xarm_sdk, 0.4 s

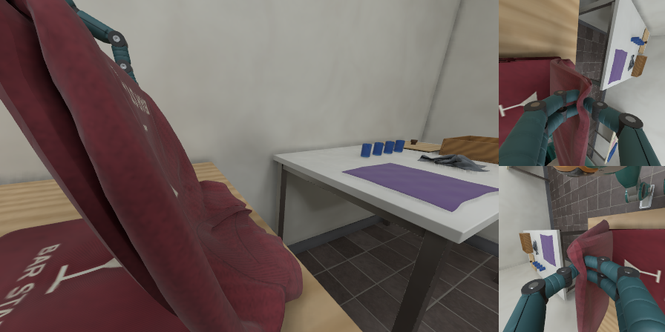R 338 15 283, -5 -70 -71, 1 71 -71, 3, tips 0 -10 143, 12 10 145, -12 10 145. L 532 2 272, -7 -71 -70, 2 -70 71, 3, tips 0 10 143, 12 -10 145, -12 -9 144. Base. Head -26 17. Camera 190 -41 237, 86 -42 -30, -43 -90 0
right.set_servo_cartesian([337.8, 15.2, 283.1, -135.1, -1.8, 177.4])
right.set_gripper_position(20)
right.move_thumb(0.0, -9.9, 143.2)
right.move_index(11.5, 10.0, 144.8)
right.move_middle(-11.5, 10.3, 145.1)
left.set_servo_cartesian([532.1, 2.3, 271.8, 134.5, 3.6, -2.3])
left.set_gripper_position(18)
left.move_thumb(0.0, 10.0, 142.8)
left.move_index(11.5, -10.1, 144.9)
left.move_middle(-11.5, -9.4, 144.2)
base.move(0.0, 0.0, 0.0)
head.move(-25.7, 17.2)

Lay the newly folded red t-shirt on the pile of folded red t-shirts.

right.set_servo_cartesian([338.4, 24.7, 269.9, -134.9, -1.4, 176.9])
right.set_gripper_position(0)
right.move_thumb(0.0, 14.9, 128.3)
right.move_index(11.5, -9.7, 135.1)
right.move_middle(-11.5, -9.1, 135.9)
left.set_servo_cartesian([532.2, 11.2, 258.3, 134.5, 3.6, -2.3])
left.set_gripper_position(0)
left.move_thumb(0.0, -13.0, 129.0)
left.move_index(11.5, 9.4, 135.6)
left.move_middle(-11.5, 8.4, 135.7)
base.move(0.0, 0.2, 0.0)
head.move(-25.6, 17.2)
